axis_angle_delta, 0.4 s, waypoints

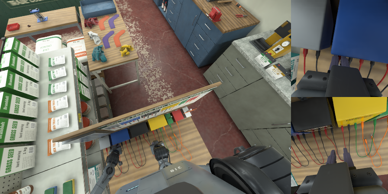R 127 -69 218, 19 0 -98, 0 -100 0, 26. L 207 255 65, 36 1 -93, 0 -100 -1, 11. Base. Camera 213 -19 1061, 34 -12 -93, -33 -94 0

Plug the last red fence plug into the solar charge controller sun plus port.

right position: -0.1 0.0 0.0
left rotation: 0.80 0.55 0.24 0.2; gripper: 2.6
base: 0.0 0.0 0.0
